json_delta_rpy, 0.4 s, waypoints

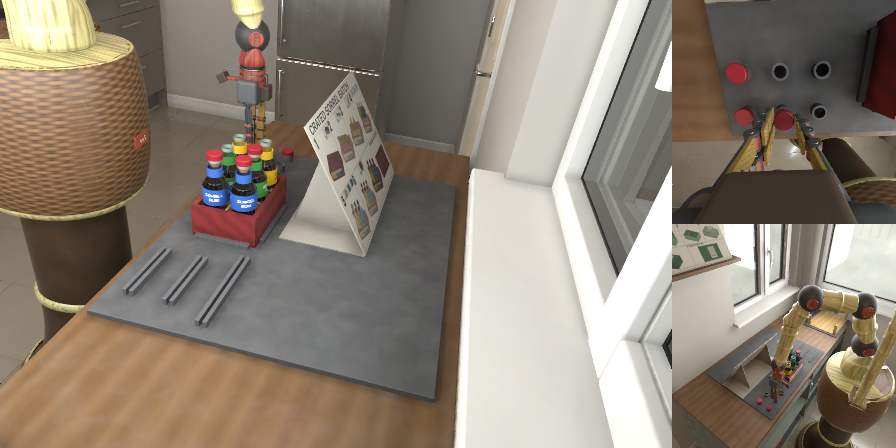R 405 208 77, 1 1 -100, -10 -100 -1, 31. Base. Camera 747 -1034 649, -7 84 -53, 99 14 9

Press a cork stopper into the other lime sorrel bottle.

{"arm": {"position": {"x": 2.5, "y": -103.1, "z": 104.2}, "rotation": {"roll": -0.1, "pitch": 0.2, "yaw": 0.0}, "grip": 0.01}}
